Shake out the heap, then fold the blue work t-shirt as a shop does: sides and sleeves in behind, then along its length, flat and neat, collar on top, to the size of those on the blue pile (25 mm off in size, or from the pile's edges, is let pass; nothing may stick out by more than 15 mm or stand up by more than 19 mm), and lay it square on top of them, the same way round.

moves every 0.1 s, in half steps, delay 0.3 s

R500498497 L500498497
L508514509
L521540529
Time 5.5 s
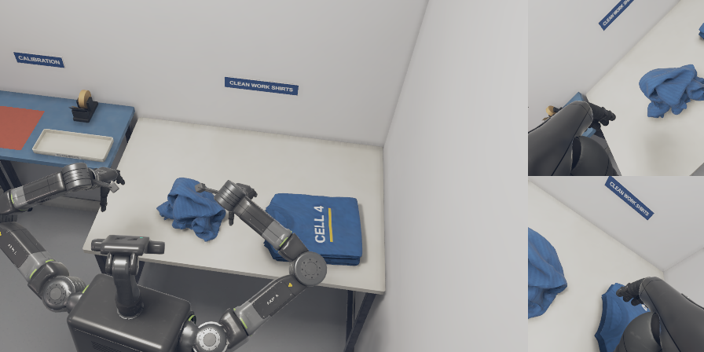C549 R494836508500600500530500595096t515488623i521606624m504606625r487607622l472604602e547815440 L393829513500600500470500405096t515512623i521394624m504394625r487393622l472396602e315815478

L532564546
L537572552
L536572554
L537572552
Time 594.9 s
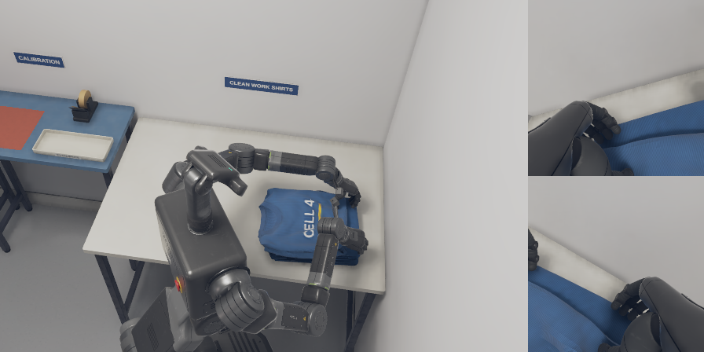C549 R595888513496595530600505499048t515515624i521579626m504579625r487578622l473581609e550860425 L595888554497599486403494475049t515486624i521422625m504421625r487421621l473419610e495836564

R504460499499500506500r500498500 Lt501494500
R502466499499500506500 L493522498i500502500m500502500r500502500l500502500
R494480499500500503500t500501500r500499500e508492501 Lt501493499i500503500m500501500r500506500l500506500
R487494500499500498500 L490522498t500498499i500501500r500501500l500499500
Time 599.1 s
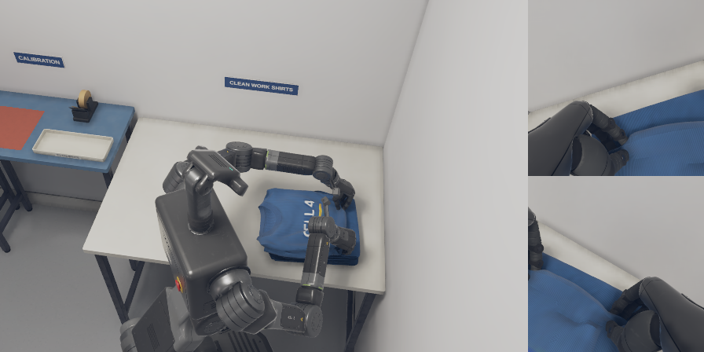C549 R587888513494596529600506499002t518544621i520562625m504560624r488557621l472558610e547863425 L591888553494599486403491476001t517462623i525446626m504446626r487450622l473451609e493836565

Ri498482493m501491496 Lt503472487m501510495
Rt500520490l500499500
hold
hold
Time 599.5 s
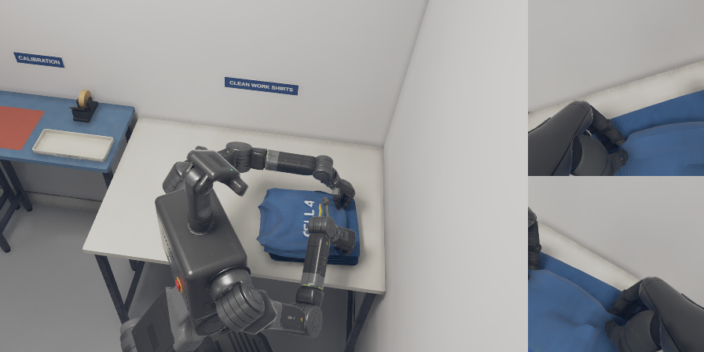C549 R587888513494596529600506499002t519544621i522561626m504560625r488556621l472557610e547863425 L591888553494599486403491476001t517463623i523447626m504447625r487451621l473451609e493836565

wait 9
R503504500501500507500 L500510497500500503500
R508500501500500510500 L503504497498500507500
R514496499500500513500 L507500497499500508500
R517492499500500513500m500492497 L510498497499498508500
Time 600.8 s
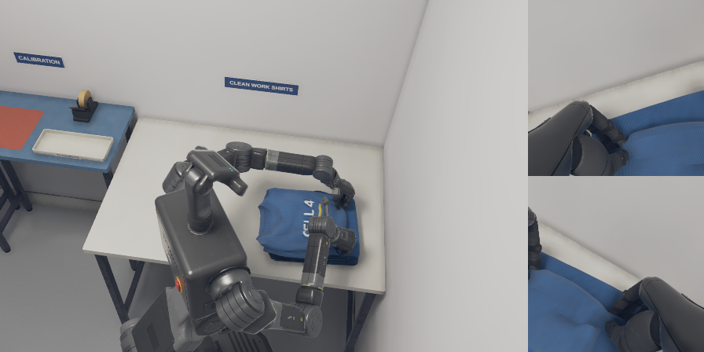C549 R586888513494596529600506499001t519544621i521561626m504559625r488555621l472556610e547863425 L591888553494599486403491476001t518463623i523447626m504447625r487451621l473451609e493836565

R522494498500500513500e517484505 L514498499499498508500
R522496498502500512500 L516500500498500510500
R523498497500500510500t500518492i500483494m501493497 L517502499496500511500r501503499
R522498498500500510500t499510496i500487496m500496498 L516502500498500510500
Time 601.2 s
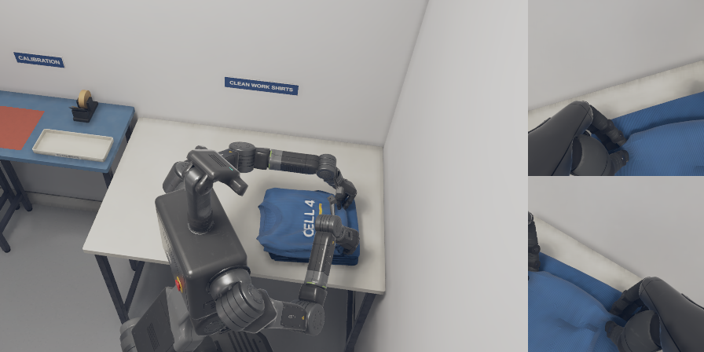C549 R589887513486595529599515499001t519544621i520561625m504558625r488554622l472556610e548861426 L592888553489598485404486475001t518463623i523447626m504447625r487452621l473451609e495835564

R522498498500500510500t498506498i500490497r500499500 L517502499499500511500
R520500499500500510500m500497499l500499500 L516502500499500511500
R514500499501500507500
hold
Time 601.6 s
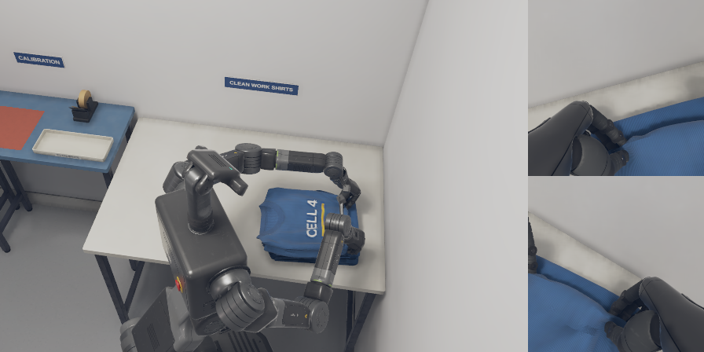C549 R593887513480593529598521499002t519542622i521560626m504558625r488554622l472556610e551859427 L595888553483597483405479475001t518463623i523447626m504447625r487452621l473451609e501833561

R500498497t498512496i499490497m500496498
Rt499515495i499488496m500495498
Rt499518493i499486495m500494497
Rt499513495i499488496m501495498r500499500
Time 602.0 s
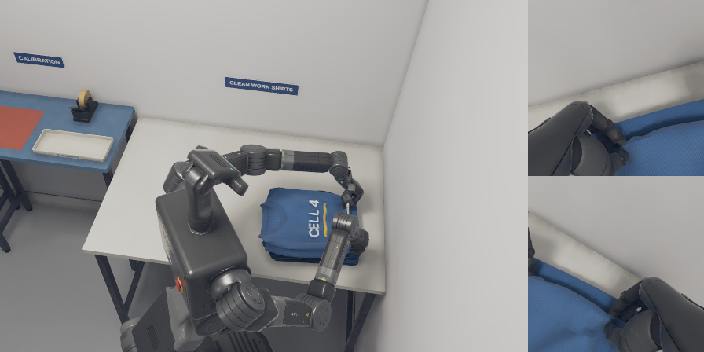C549 R595887513476592530597526499003t518541622i521559626m504558625r488553621l472555610e552857428 L597888553479596482406475476001t518463623i523447626m504447625r487452621l473451609e505831558

Rt498510496i499489496r500498500l500499500
Rt499513495i499487496 Lr501504498
Rt499516493i500486495m500494497
Rt500519491i500484494m500493497
Rt500522489i499483493m500492496
Rt500525487i498481492
Rt500525488m501492496
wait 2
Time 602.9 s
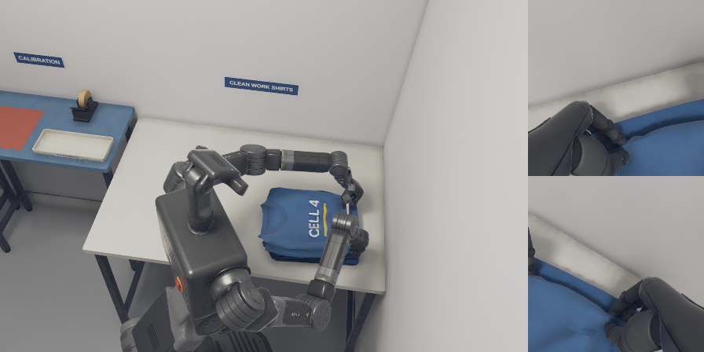C549 R595887513476592530597526499002t519542623i522559626m504557625r488552622l472554610e552857428 L597888553479596482406475476001t518463623i523447626m504447625r488452621l473451609e505831558

Rm500491496
hold
hold
Rl500499500
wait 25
R506500498 L506500498
R513498500 L512500498
R517498499r500499500 L514498499500500503500
R518498501 L517498499
